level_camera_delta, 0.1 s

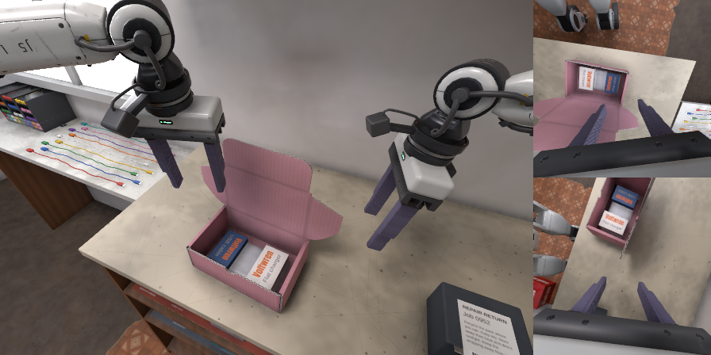R 197 369 302, -16 99 3, 23 1 97, 72. L -124 308 352, 3 99 16, -99 1 14, 72. Base. Camera 526, 0 65 76, 100 0 0

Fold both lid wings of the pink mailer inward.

R483497522503523503500 L468496541489463500500 B500500500
